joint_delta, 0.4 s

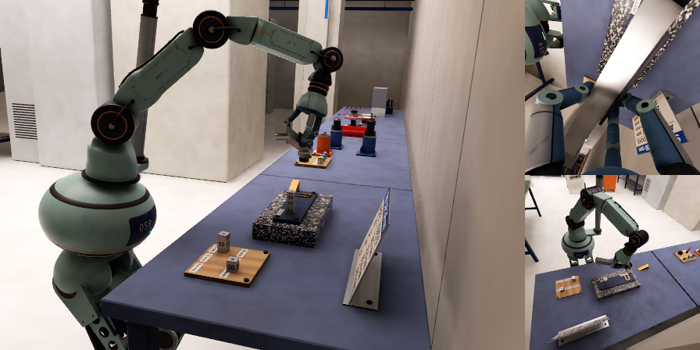R joints -24 32 68 -14 90 36, 482 164 1066, -21 -29 -93, 97 -19 -16, 21, tips 0 -36 146, 0 7 144, -10 7 143. Torso joints 266. Base. Camera 731 -1112 1298, -26 93 -25, 96 28 4

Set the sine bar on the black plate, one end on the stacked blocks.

R462576416492537468485t500525491i478481478m520487486
